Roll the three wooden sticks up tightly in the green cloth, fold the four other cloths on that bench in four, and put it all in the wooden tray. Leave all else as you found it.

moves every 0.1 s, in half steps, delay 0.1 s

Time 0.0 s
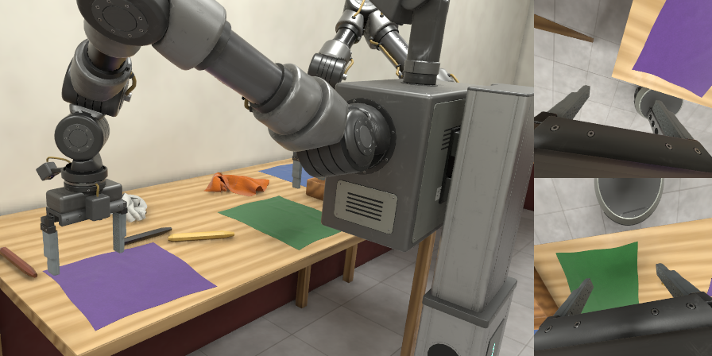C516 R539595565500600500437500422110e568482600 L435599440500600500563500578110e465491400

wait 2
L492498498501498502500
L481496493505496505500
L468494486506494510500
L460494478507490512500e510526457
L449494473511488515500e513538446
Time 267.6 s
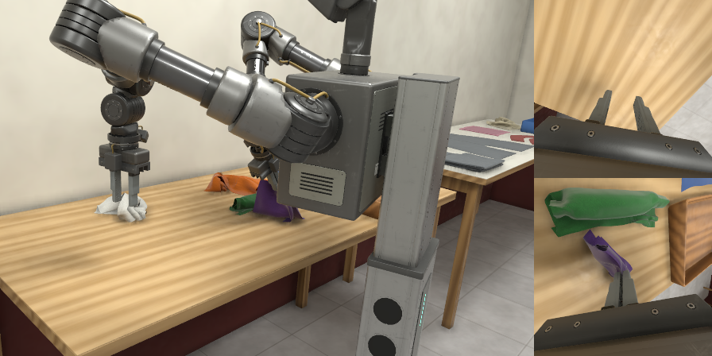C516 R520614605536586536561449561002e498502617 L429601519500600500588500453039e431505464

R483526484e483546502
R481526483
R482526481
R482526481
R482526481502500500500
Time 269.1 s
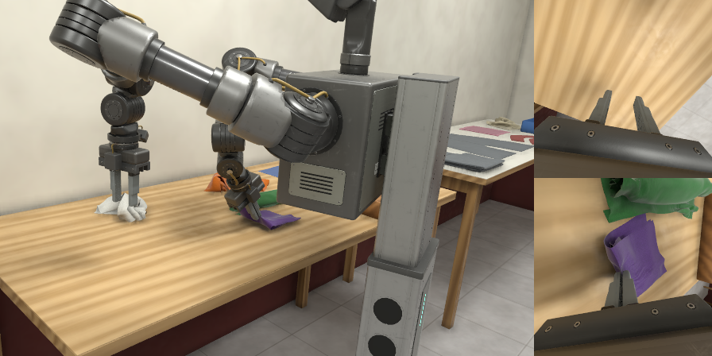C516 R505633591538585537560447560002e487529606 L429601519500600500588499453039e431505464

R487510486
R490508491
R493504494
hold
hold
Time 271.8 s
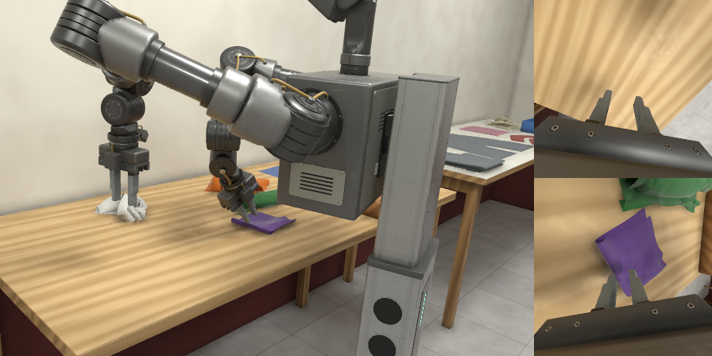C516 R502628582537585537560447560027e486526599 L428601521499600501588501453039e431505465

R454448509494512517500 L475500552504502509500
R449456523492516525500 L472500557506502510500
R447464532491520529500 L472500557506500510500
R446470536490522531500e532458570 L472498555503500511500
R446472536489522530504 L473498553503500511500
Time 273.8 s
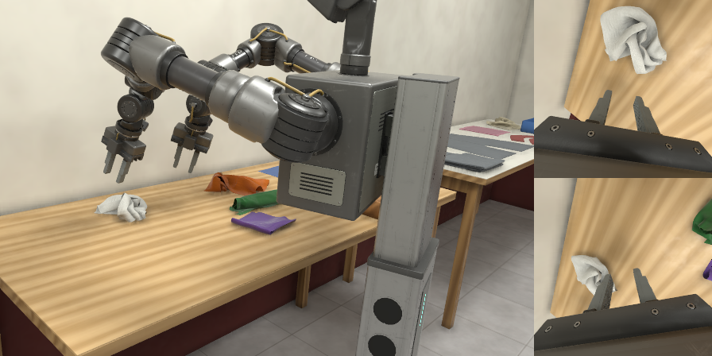C516 R446604610472594518595529495036e505509635 L405603577466593515582537457039e438514511

R463502516501518513500 L492504531502500507500
R477500511500512508500 L495502521503500505500
R486500507501508506500 L497500514
hold
hold
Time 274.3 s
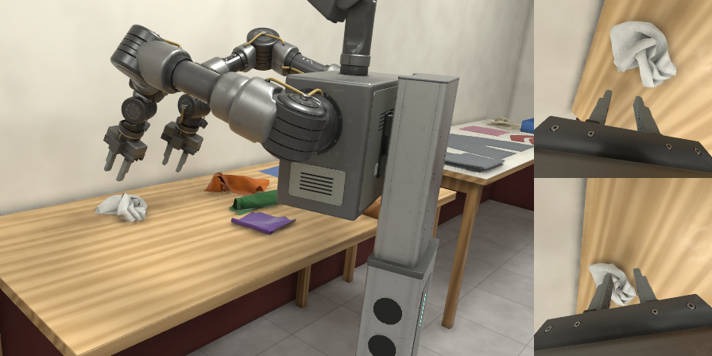C516 R438604614466591522590538481036e502513633 L403604584462591517581542458039e440517517

hold
L500502498500504502500
R502500499500498500500 L499504496501508502500
R507502498500496498500 L497506489503516503500e486492472
R509502496500494498500 L494510484506522501497
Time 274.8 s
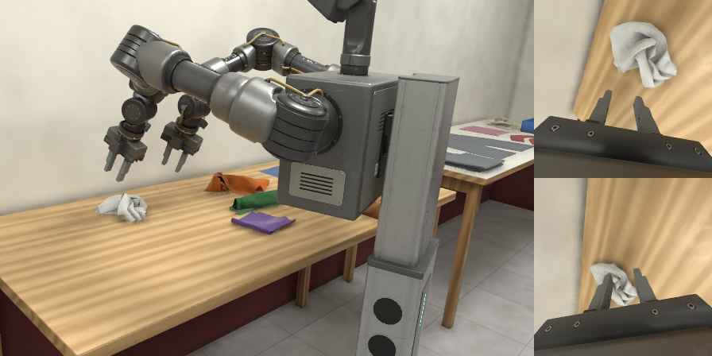C516 R438604614466591523590538481036e502513633 L403604584461590518579543456039e439517516

R510502494500492498500 L493512480505530503500
R512502495500492498500 L493514480507534504500
R512504495499492498500 L493514478507536504500
R514504495499492498500e507492506 L493516478507538504500e466524428
R514502495500492498500 L493516478507538504500e470528431
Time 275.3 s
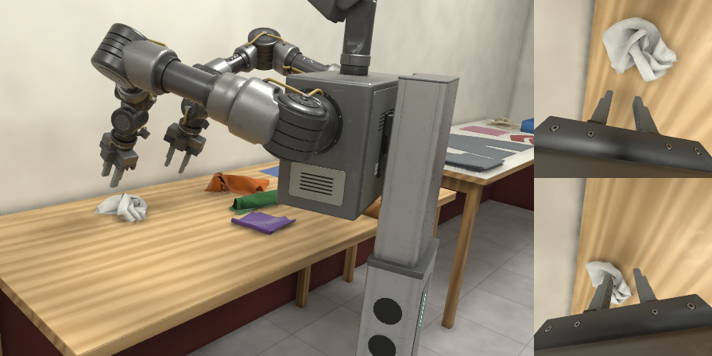C516 R441605613466592521592537487036e503512635 L401608579465588532564548440036e433517503

R514502495500492498500 L491516477507536504500
R512502495500492498500 L493514478507536504500
R514502495499492498500 L495516478507538504500e482526440
R514502495500490498500 L495518480507538504500e485528445
R512502495500490498500 L494518484509536504500e487530452
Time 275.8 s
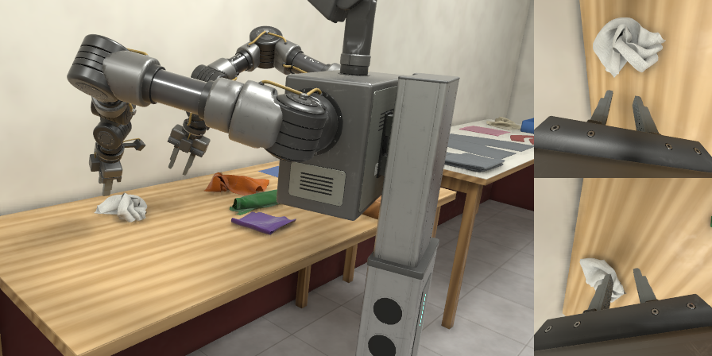C516 R444606612467593518593535494036e505511637 L399612573476584549538554425036e426525484

R512504495500492498500 L498520489509536504500
R514504495499492498500 L505524495510536502497
R515504496499492498500 L510526502512536501500
R514502495500492498500 L513528507512536501500
R512502495500492498500 L514530510512536501500
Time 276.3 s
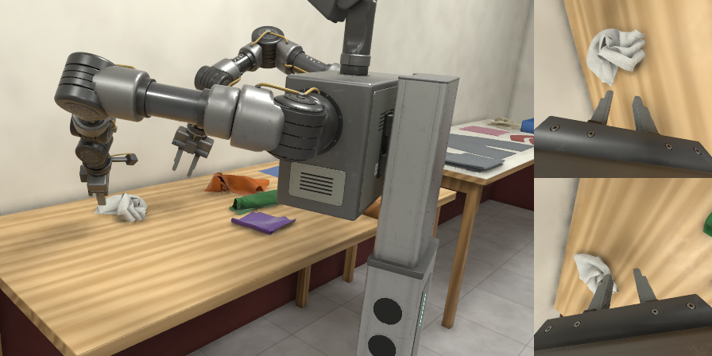C516 R448607610467593515594533501036e506511638 L400618572492579561512562422033e425533478

R512502495500492498500 L514530512513536499500e497552497
R514504495499492498500 L516532512513534499500
R514504495499492498500 L515530514513534499500
R514504495500492498500 L515528514513534499500
R511502497500492498500 L514526512511530498500
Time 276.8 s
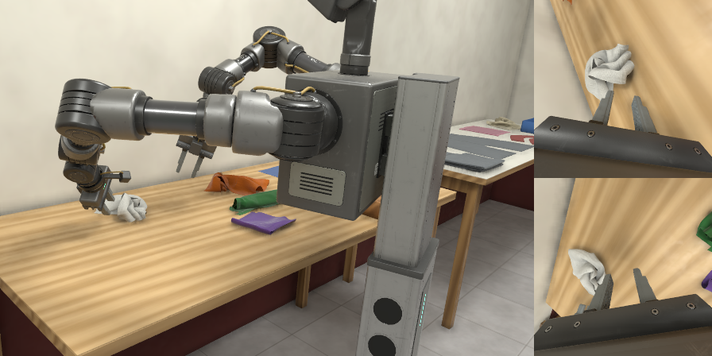C516 R451607609467594513595532508036e507511640 L403626575513572568489570429033e424545480

R509502498500494498500 L512522509508524500500
R507500498500496500500 L511516507508520500500
R507500498500496500500 L507512504506514499500
L503506503
L501504502500502500500
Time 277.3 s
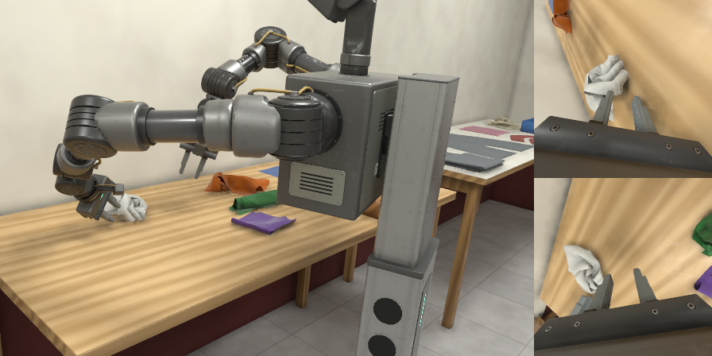C516 R452608608468594512594531512036e508511641 L406630577525567570477574437033e425550483

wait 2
L500500498500500500500
hold
L500500500
L501500502
L502502507
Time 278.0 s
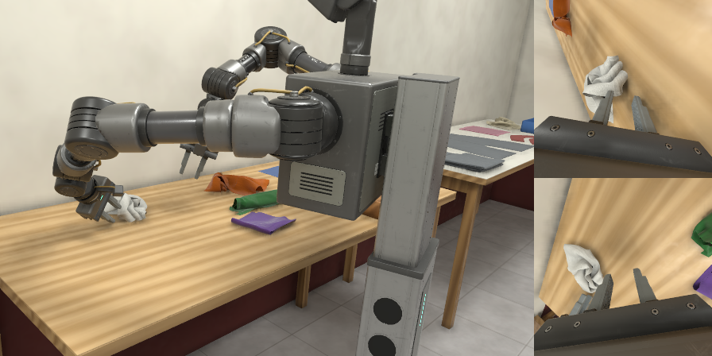C516 R453608608468594511594531513036e508511641 L406631577526567570476574437033e425551484

L504504509
L503504511
L505506514
L506506518
L508506518
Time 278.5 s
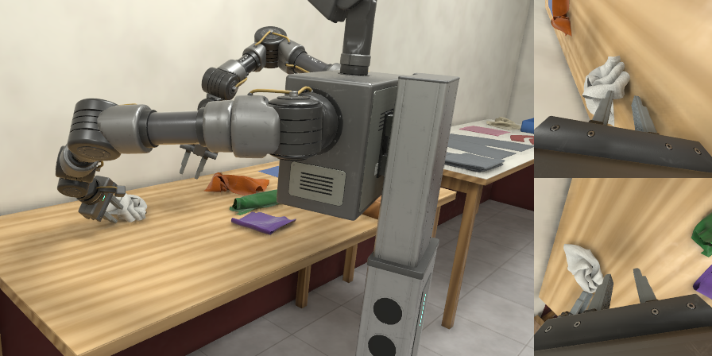C516 R452608608468594511594531513036e508511641 L407632580526567570476574437033e426552486

L506502518
L506500516
L508500516
L508500516
L505500514
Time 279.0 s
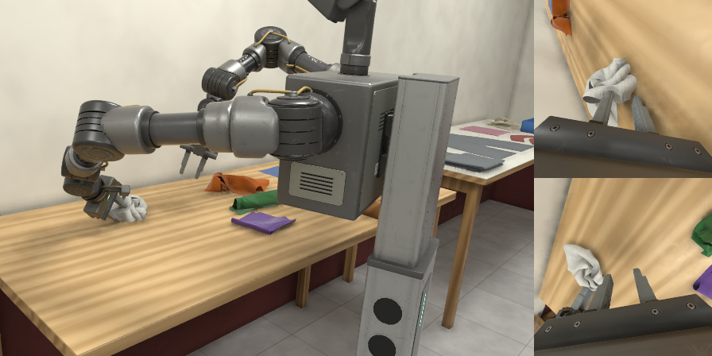C516 R453608608468594511594531513036e508511641 L409633584526567570476574437033e427553490

L503500511
L504500507
L503500505500500500497
L501498502
L500498502500500500490
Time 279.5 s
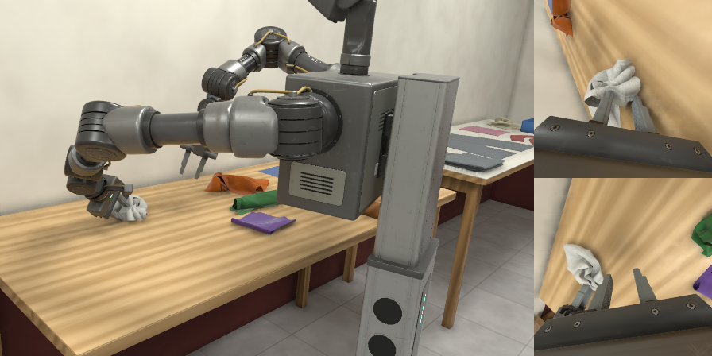C516 R453608608468594511594531513036e508511641 L409633587526567570476574437030e427553492

hold
L500500500
hold
L500500500500500500492
L500500498
L500500498500500500494
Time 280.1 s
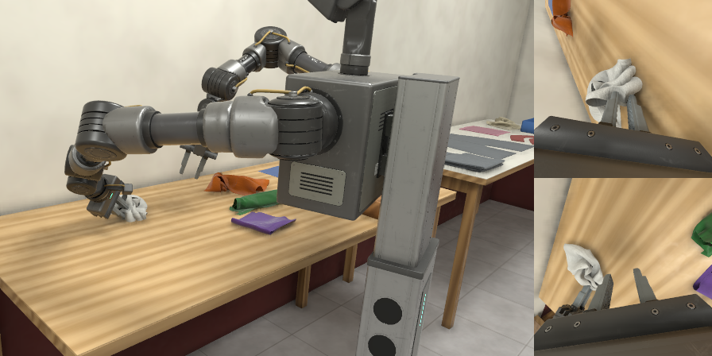C516 R453608608468594511594531513036e508511641 L409632587526567570476574437015e427553492

L499502496
L497502495500500500495
L497504495
L499502496
L499504494
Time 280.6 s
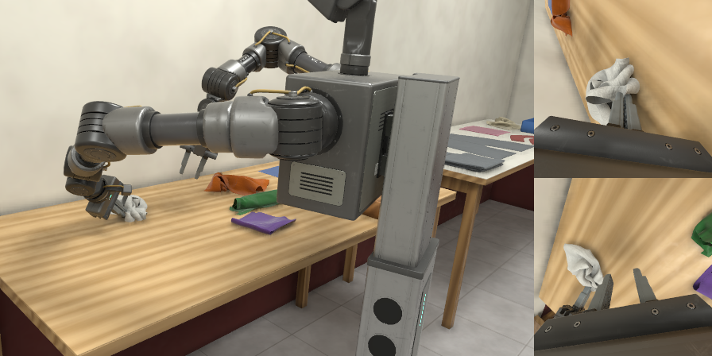C516 R453608608468594511594531513036e508511641 L409633586526567570476574437002e427554491

hold
L499502496
L499500498
L499500498
hold
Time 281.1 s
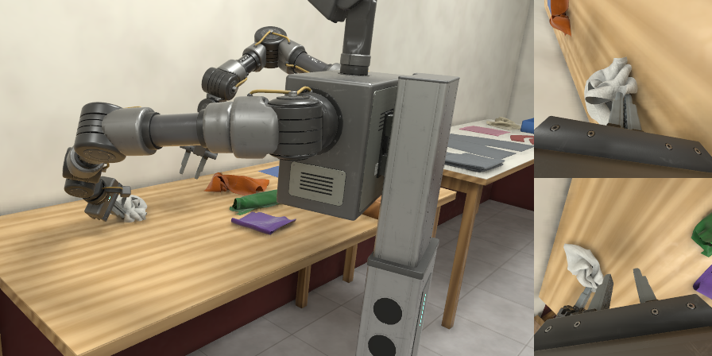C516 R453608608468594511594531513036e508511641 L409634585526567569476574437002e427554491

L499498498
L499496496
L499492494
L498488491
L497484489
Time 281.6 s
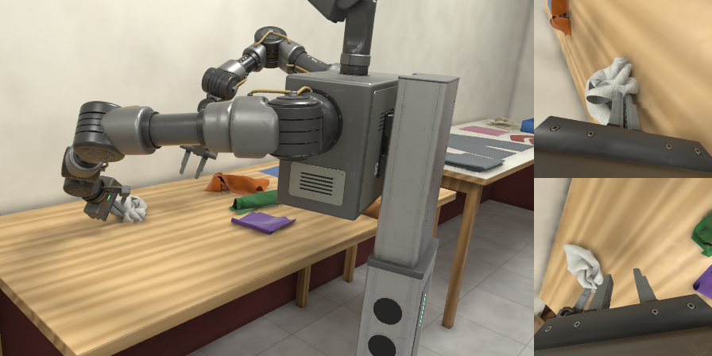C516 R452608608468594511594531513036e508511641 L408633584526567569476574437002e427553490

L495480486
L495480488
L495480488
L497482489
L497482489
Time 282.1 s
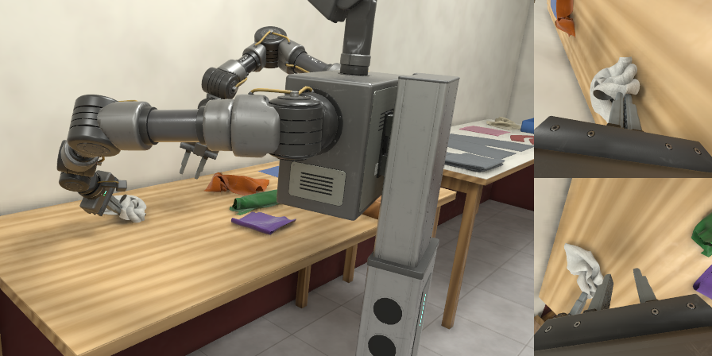C516 R453608608468594511594531513036e508511641 L407628580526567570476574437002e426549486

L498486491
L498490491
L499494494
L499496496
hold
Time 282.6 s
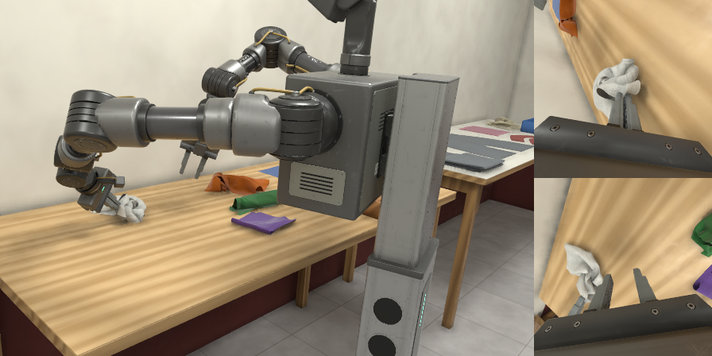C516 R453608608468594511594531513036e508511641 L407625579526567569476574437002e425547484

L500498500
hold
hold
hold
R502498499500496500500 L500494500
R506496499501492502500 L500486498499498498500
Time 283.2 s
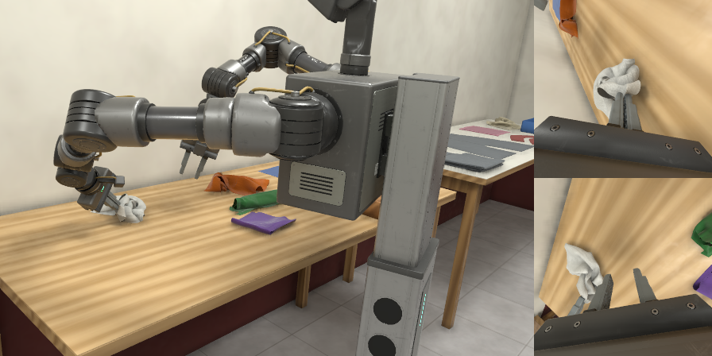C516 R453608608468594511594531513036e508511641 L406625579526567569476574437002e425547484

R513492499501484504500 L501472496495496495500
R516488500502476507503 L503460495494496492500
R521486499504470509500 L506448493492494492500
R525484498503466511500 L506442493490492491500
R526482496503464511500e539490534 L506438493488492489500e501446496
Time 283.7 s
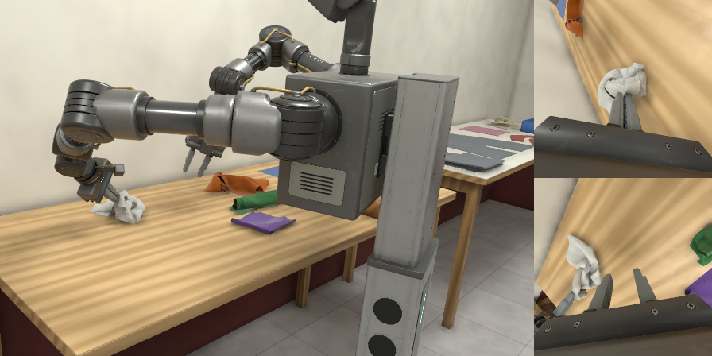C516 R456606608462592508590535528039e512510645 L407618578527569568482573434002e425541482

R525482498505464512500 L504438493489492487500e502450499
R525482498506464510500 L504438493488492489500e504450499
R525484498504464509500 L504440493490492489500
R523484497504462509500 L506440493490494489500
R523482497503462511500 L506438493491494487500
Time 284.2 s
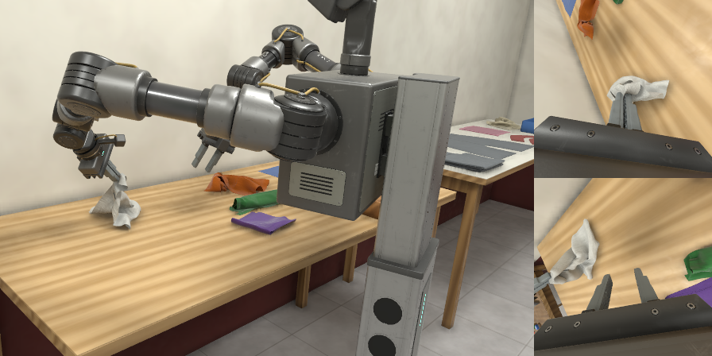C516 R462601607453588498573540556039e523509654 L408602576529572563494567426002e425529481

R526482496505464512500 L508438492488492489500
R526484496505464514500 L509440490488490489500
R522486495507466514500 L513440489486490488500
R522488495506466516500 L517442490487488486500
R520490493507468520500 L521444489486488488500
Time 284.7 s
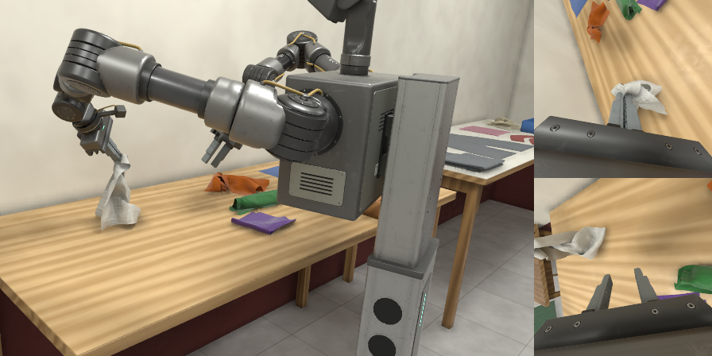C516 R468597606446583486547544577039e535512664 L410587573531575558506560420002e427519479

R517490490509470523503e544530531 L522444487486486488500
R515492489508474525500e539532526 L522442487484486488500
R514496487508474527504 L522444485484486488500
R512498484509476529500 L524446485484486488500
R510500484509478531500 L524444487486486488500
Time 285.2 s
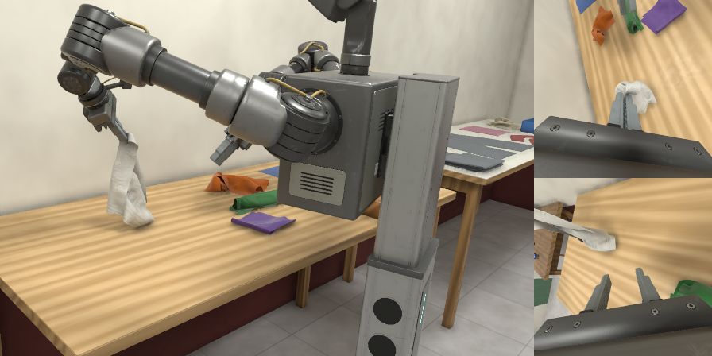C516 R472595604436573476517544588043e546520672 L415573570533578553522548415002e430509478

R510498484509478531500 L524442487487488486500
R510498486509478531500 L524444487485488486500
R510498486509478531503 L524444487484486488500
R512500486509478531500 L524444485484486488500e523458499
R512498486508478533500 L527446484484486488500
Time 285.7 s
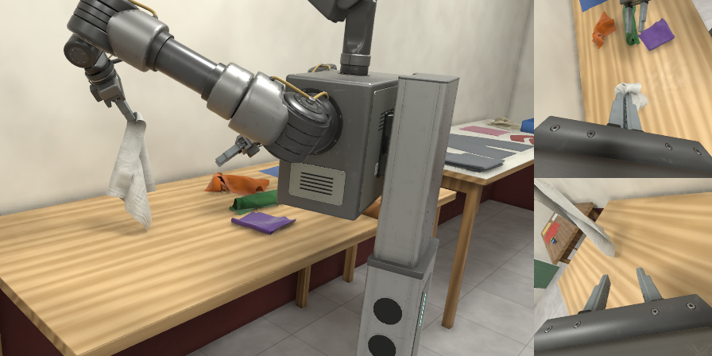C516 R475595600424556468488537592046e558538678 L421558567535581547537534413002e434500477

R510496484508478533500 L529446484484484490500
R510496486511478531500 L530448485484484490500
R510498486511478531500 L533450483484484490500
R510500486509478531503e534542496 L535452484483482492500
R510498486508478533500e530534497 L537454484483482492500
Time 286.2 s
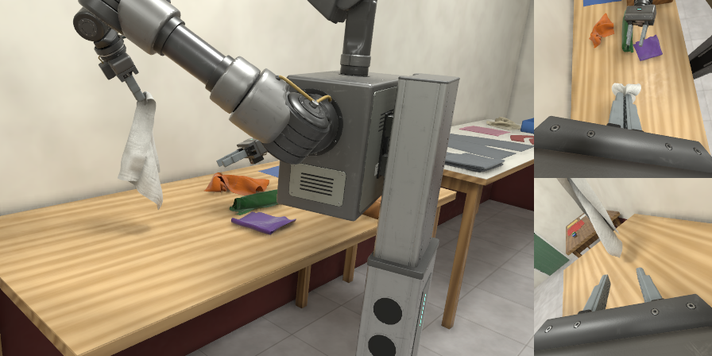C516 R477594597418538457463523590046e570555679 L428545563537584541551518416002e439490477

R510498486509480531500 L535456484483484492500
R510500486510482527500 L530460485485486492500
R507498489507484522500 L526466488487488493500
R504498493504488517500 L521472491491490496500
R503500495503492511500 L514482493493494496500
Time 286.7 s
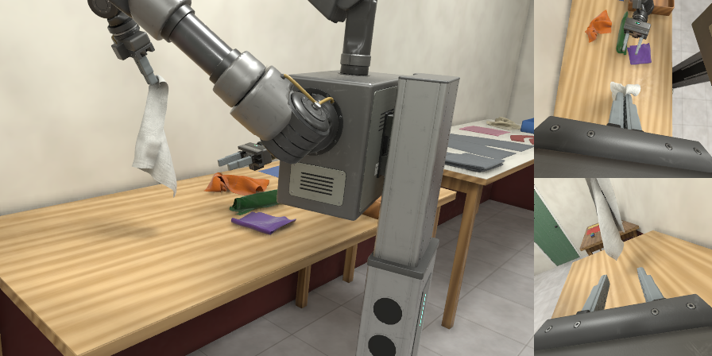C516 R479594593419522445445505583049e575562678 L437535559537586535563504423002e444483477

R503500495502494507500 L507488496496496499500
L502494499498498500500
hold
hold
hold
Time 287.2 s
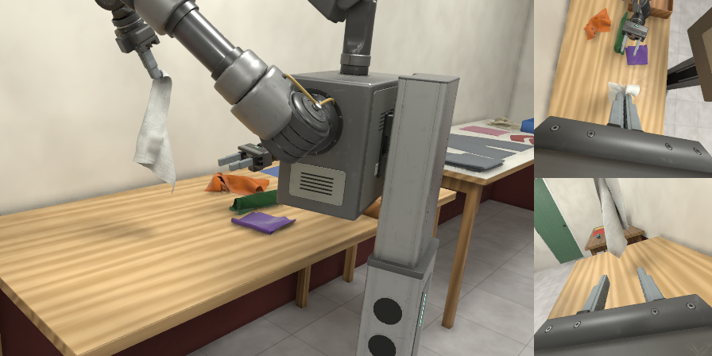C516 R480594593421518442441500581049e576563677 L439532559537587533566501425002e446480477

hold
hold
hold
hold
hold
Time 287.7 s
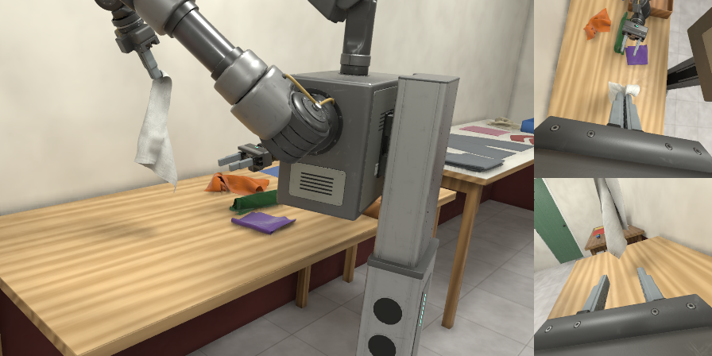C516 R480594593421518442441500581049e576563677 L439532559537587533566501425002e446480477

hold
hold
hold
hold
hold
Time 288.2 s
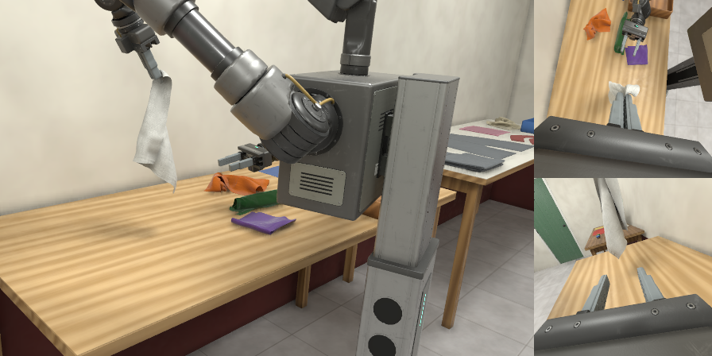C516 R480594593421518442441500581049e576563677 L439532559537587533566501425002e446481477

hold
hold
hold
hold
hold
hold
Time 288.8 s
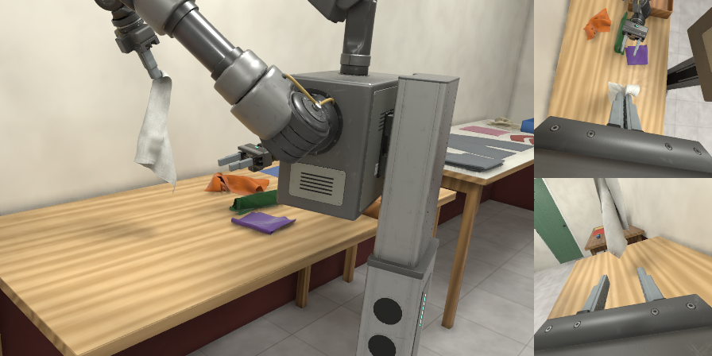C516 R480594592421518442441500581049e576563677 L439532559537587533566501425002e446481477

hold
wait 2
R494496499500498502500
R488492499500496502500
R476484498497492503500
R466478498497488505497
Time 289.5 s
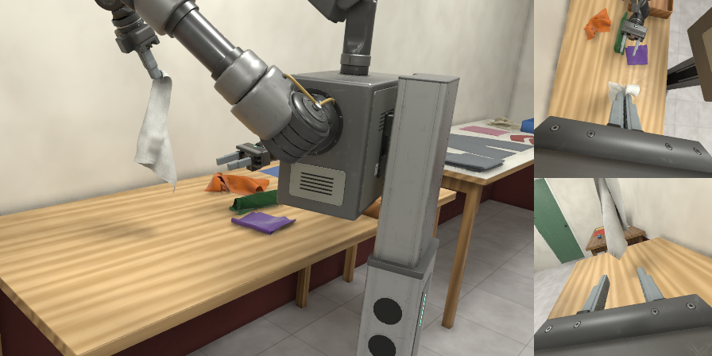C516 R478593592422517440440500580049e575562677 L439532559537587533566501425002e446481477

R453474497495486505500
R447470497495484505500
R444468494494482507500
R445472491496484507500
R445478482495484505500e437494489
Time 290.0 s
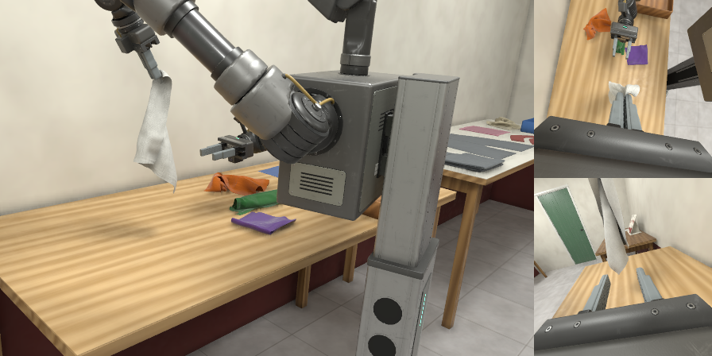C516 R466586591430510429429500571046e565560677 L439532559537587533566501425002e446480477

R446484477495486505500e435498486
R449490471495488505497e436504482
R453494472497490503500
R463494476497492503500
R471496483498494501500
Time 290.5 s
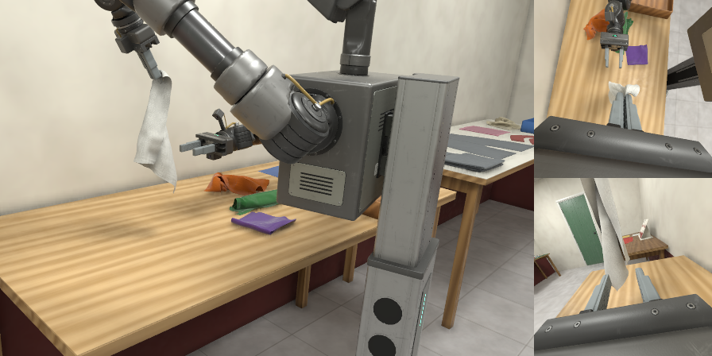C516 R453583585438505422422500562043e549560673 L438532559537587533566501425002e446481477

R481498487
R487498493500498502500
R495500497
hold
hold
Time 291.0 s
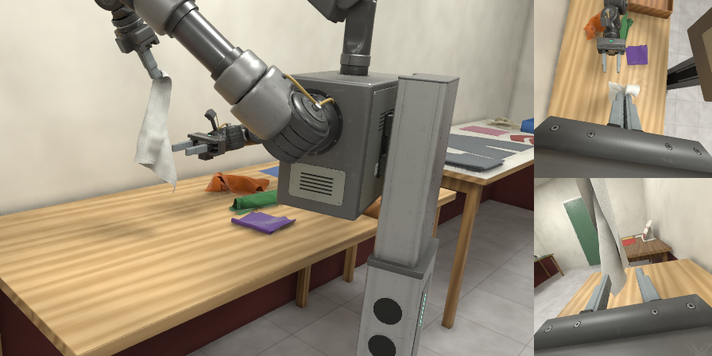C516 R449583583440503420420500560043e543561671 L439532559537587533566501425002e446481477

hold
R499500498
R497500495500502500500
R492500490
R489498487500504500496
R485498484500506500500
R484500482500506500494
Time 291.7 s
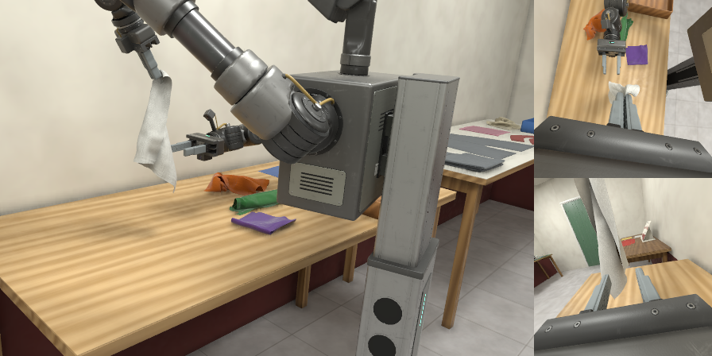C516 R448583581439503421421500561043e542562670 L439532559537587533566501425002e446481477

R482500479500504500500
R482500479500504500500
R482500479500506498500
R482500479500506498496
R484500480500506500500
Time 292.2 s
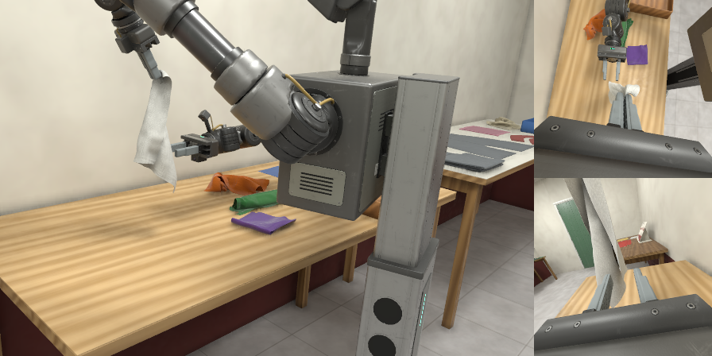C516 R443583576435503424424500565037e537564667 L438532559537587533566501425002e446481477

R486500482
R489500487500504500500
R490500491500504500500
R494500492
hold
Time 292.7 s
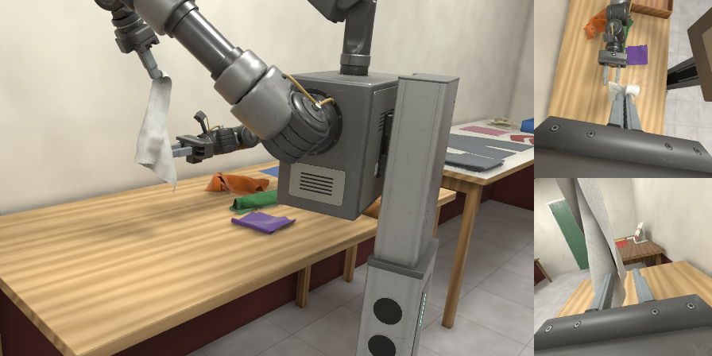C516 R440583572432504426426500568033e533565664 L438532559537587533566501425002e446481477

R499498498
R498500500500500500489
hold
R500500500
hold
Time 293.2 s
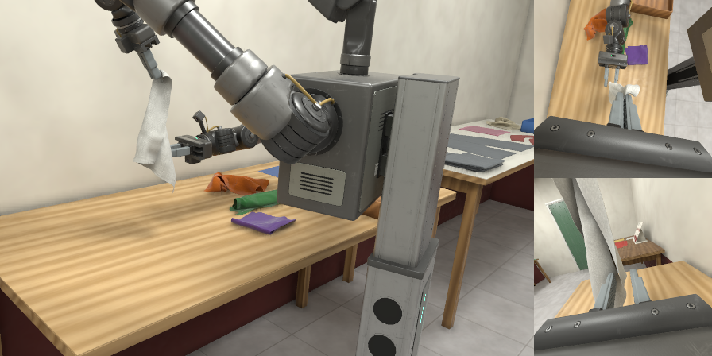C516 R439583572432503427427500568022e532566664 L439532559537587533566501425002e446481477

R502500500500500500490
hold
R500500500500500500488
hold
hold
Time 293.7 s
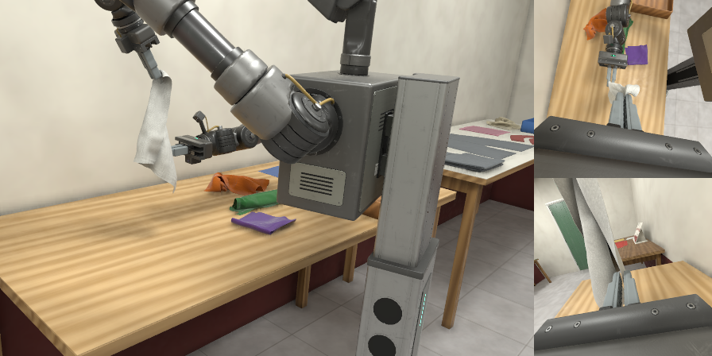C516 R439583572432503427427500568002e532566664 L439532559537587533566501425002e446481477

hold
hold
hold
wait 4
R502498500502500499500 L500502498500498500500
R503496503503500497500 L499504498
